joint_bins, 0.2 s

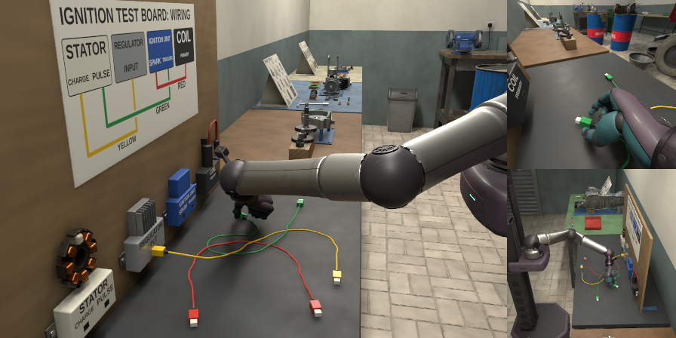R joints -41 101 -80 68 45 62 135, 646 -109 23, 44 -39 -81, -66 -75 0, 16, tips 14 26 125, 15 69 125, 6 44 74, -10 40 66, -22 39 59. Torso joints 698. Base. Camera 384 954 515, 21 -92 -32, -98 -22 0

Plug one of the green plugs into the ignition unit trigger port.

129 129 129 126 128 128 129 23 129 131 128 128 125 127 128 128 128 128 128 128 128 128 128 128 128 128 128
